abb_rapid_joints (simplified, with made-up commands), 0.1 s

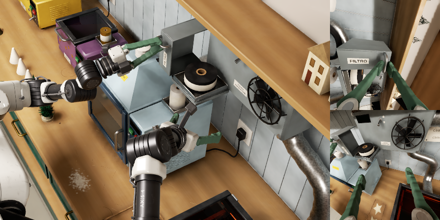R joints 147 54 -89 114 -60 -4 -52, 650 -231 526, 75 40 -53, 47 -88 0, 124. L joints 80 18 -49 114 36 -58 -79, 731 116 566, 96 -14 24, -24 -3 97, 9. Torso joints 502. Camera -34 -1066 1650, 40 59 -70, 85 -53 4
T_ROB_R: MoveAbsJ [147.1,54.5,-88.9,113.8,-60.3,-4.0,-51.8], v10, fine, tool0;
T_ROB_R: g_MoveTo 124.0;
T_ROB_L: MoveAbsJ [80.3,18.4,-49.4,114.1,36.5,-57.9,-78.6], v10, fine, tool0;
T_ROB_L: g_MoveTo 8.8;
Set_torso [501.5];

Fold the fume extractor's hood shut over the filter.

T_ROB_R: MoveAbsJ [147.1,54.6,-88.8,113.8,-60.3,-4.0,-51.7], v10, fine, tool0;
T_ROB_L: MoveAbsJ [81.5,18.7,-50.2,113.9,34.5,-58.8,-80.3], v50, fine, tool0;
T_ROB_L: g_MoveTo 0.0;
